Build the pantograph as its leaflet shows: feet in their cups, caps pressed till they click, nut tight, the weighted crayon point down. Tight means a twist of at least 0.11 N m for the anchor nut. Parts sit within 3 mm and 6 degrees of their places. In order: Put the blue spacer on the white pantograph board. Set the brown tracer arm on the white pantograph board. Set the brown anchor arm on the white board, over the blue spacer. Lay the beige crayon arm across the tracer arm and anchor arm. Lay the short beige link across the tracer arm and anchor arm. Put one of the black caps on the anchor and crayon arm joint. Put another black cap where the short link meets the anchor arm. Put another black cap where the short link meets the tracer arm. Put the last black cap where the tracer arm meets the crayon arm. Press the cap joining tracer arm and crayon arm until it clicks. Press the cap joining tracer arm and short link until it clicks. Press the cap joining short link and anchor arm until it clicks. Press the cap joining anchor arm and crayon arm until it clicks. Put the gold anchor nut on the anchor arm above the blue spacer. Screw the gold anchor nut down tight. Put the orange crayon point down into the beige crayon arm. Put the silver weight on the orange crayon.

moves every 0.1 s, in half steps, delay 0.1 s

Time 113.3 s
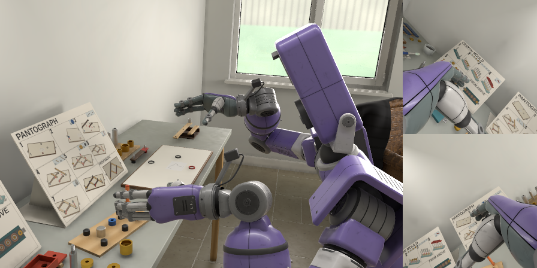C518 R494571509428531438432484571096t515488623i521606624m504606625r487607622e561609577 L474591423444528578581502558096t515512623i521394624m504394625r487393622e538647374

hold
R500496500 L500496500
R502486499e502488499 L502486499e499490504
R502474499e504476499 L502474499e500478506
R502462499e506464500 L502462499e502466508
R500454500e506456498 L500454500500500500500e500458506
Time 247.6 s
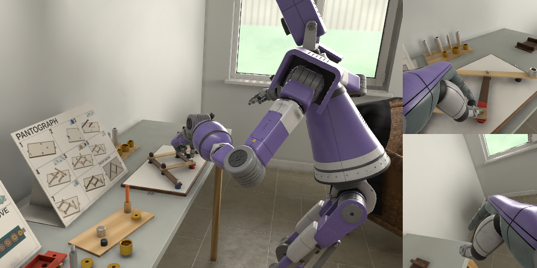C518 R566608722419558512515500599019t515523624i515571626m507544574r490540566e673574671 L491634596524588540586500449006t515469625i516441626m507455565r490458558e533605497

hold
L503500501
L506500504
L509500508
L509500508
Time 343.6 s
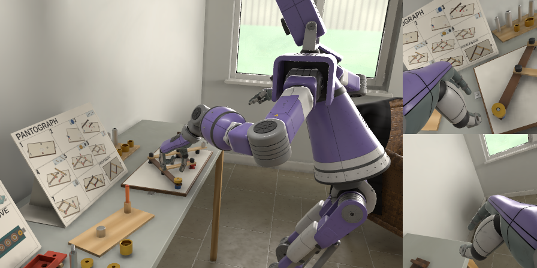C518 R566608722419558512515500599019t515523624i515571626m507544574r490540566e673574671 L479626540502598519600500493026t515482624i515425626m506457574r490460566e543570465

L486488469517490501500e542520486
L486490458516486499500e558554490
L483488440521482499500e566552491
L480486433526480502500
L478488427528478501500
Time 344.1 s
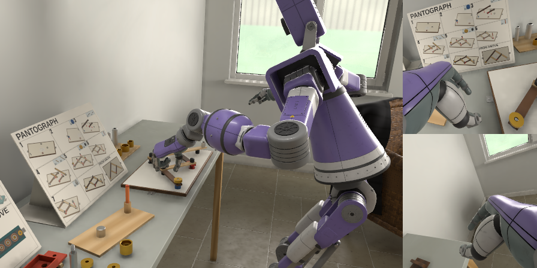C518 R566608722419558512515500599019t515523624i515571626m507544574r490540566e673574671 L474623529498593537600500506026t515482624i515425626m506457574r490460566e557579463

L479486429528478503500
L479488429527478506500
L481490430527478506500
L479490431527478506500
L479494431528478508500
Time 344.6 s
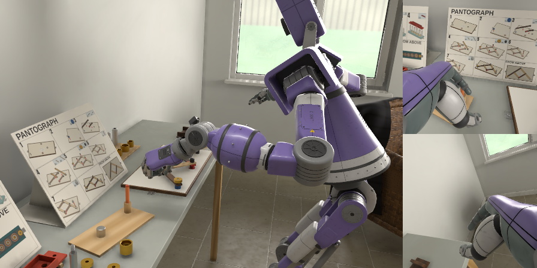C518 R566608722419558512515500599019t515523624i515571626m507544574r490540566e673574671 L469619511485580558597500525026t515482624i515425626m506457574r490460566e570588464

L479498429527478510500
L478504433527478510500e521522512
L474516439525478511500
L473530456523480511500
L474544485520484508500
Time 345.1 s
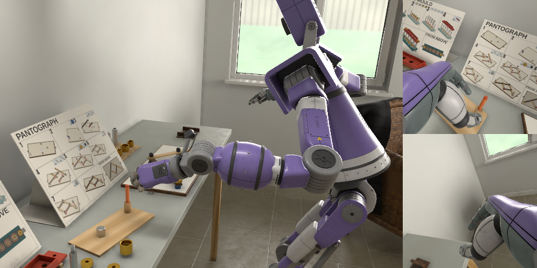C518 R566608722419558512515500599019t515523624i515571626m507544574r490540566e673574671 L461621496466563570590500543026t515482624i515425626m506457574r490460566e575595468

L480542511513488506500
L488526514
hold
L500500500500500500500
hold
hold
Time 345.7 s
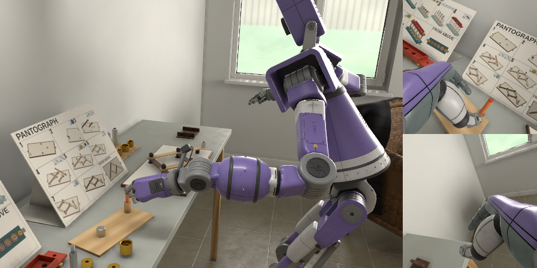C518 R566608722419558512515500599019t515523624i515571626m507544574r490540566e673574671 L458627497461557572588500548026t515482624i515425626m506457574r490460566e574599471

L486508515t500496500i500504500
L470514531t500495500i500506500
L461518542i500506500
L462520544t500496500i500504500
L469522540i500504499
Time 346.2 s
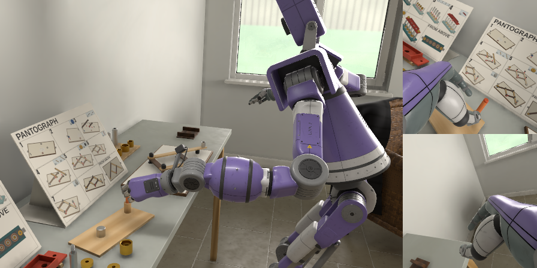C518 R566608722419558512515500599019t515523624i515571626m507544574r490540566e673574671 L453630504461557572588500548019t515477624i515430626m506457574r490460566e567602474

L478520530t500489498i501512497m500500498r500500498
L491514518t500499500i500502500m500499500r500500501
L496506508t500494499i500506499m500500499r500500499
Lt499504501i499494501m500500501r500500501
L500500500500498500500t500503501
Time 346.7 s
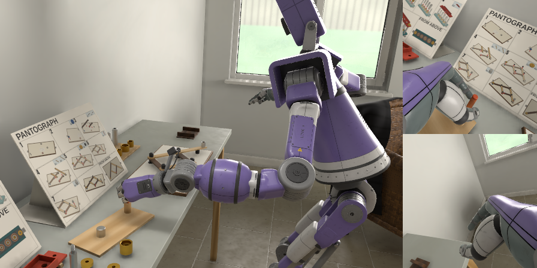C518 R566608722419558512515500599019t515523624i515571626m507544574r490540566e673574671 L449633509461557572588500548008t515470624i516438624m506457573r490460565e563605477

hold
hold
Lt500496500i500502501
Lt500493500i500504501
Li500505500
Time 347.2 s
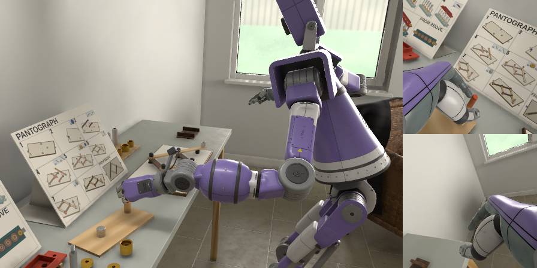C518 R566608722419558512515500599019t515523624i515571626m507544574r490540566e673574671 L449633509460557572587500549010t515471625i515434626m506457574r490460566e564605478

Lt500494500i501507500
Lt500495500i501507500
Lt500495500i501506500
Lt500495500i501507500
Lt500497498i500505498
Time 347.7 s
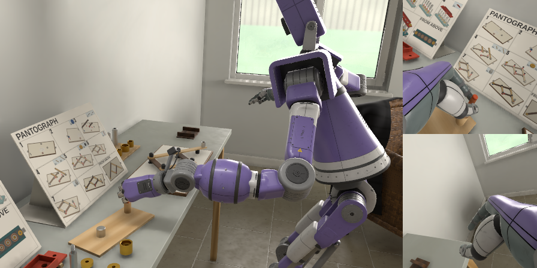C518 R566608722419558512515500599019t515523624i515571626m507544574r490540566e673574671 L449633509460557572587500549000t515464625i516441627m506457574r490460566e564605478

Lt500493497i501509496m500500498r500500498
Lt501489496i502511495m500500497r500500497
Li502510496m500500497r500500497
Li501509497m500500497r500500497
L500494500m500500497r500500497
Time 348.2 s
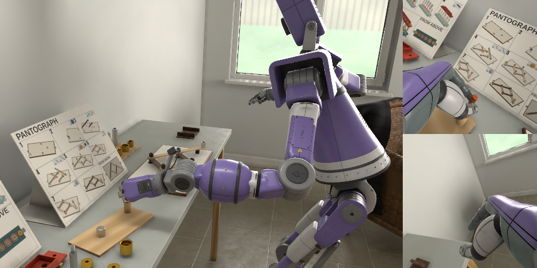C518 R566608722419558512515500599019t515523624i515571626m507544574r490540566e673574671 L449633509460557572587500549000t515464624i516443625m506457571r490460562e564605478

L499470498m500500497
L501442502500502500500m500500497r500499497
L507424521500508500500
L516418543500516500500m500500497r500499497
L526436572500524500500
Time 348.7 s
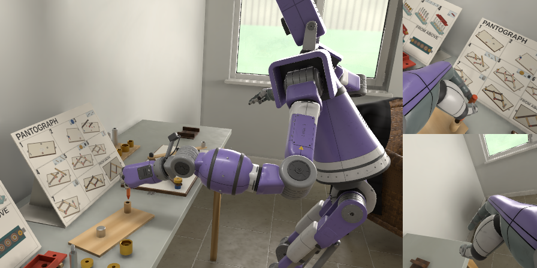C518 R566608722419558512515500599019t515523624i515571626m507544574r490540566e673574671 L450619513464557574590500544000t515464624i516443626m506456567r490459558e563601474

L532460593500530500500m500500497r500499498
L536476604500532500500
L537478606500532500500
L537480608500534500500m500499498r500499499
L537482606502534499500
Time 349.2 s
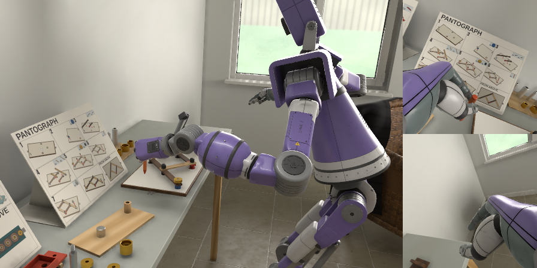C518 R566608722419558512515500599019t515523624i515571626m507544574r490540566e673574671 L460611540486558580598500517000t515464624i516443626m506456563r490458556e558599474

L535486606502532499500
L536490608502532499500
L537492608500532500500
L537494608500532500500
L538494610500534500500
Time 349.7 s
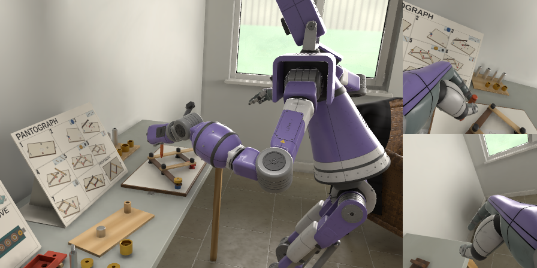C518 R566608722419558512515500599019t515523624i515571626m507544574r490540566e673574671 L471608568509558581599500489000t515464624i516443626m506455562r490457555e547599479

L536494608502532499500
L536494610503532501500
L537496612501532502500
L537496612500534500500
L536498608500532500500
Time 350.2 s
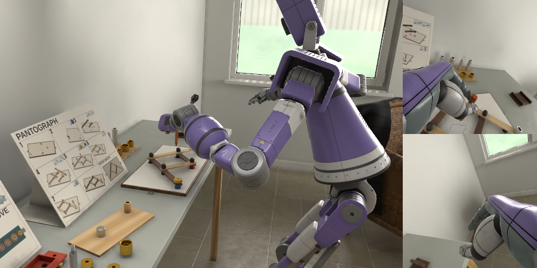C518 R566608722419558512515500599019t515523624i515571626m507544574r490540566e673574671 L482607596532557575592500460000t515464624i516443626m506455562r490457555e534605495

L539502612500532500500
L539506612500532500500
L536508610500532500500
L536510608500530500500
L538514610500530500500
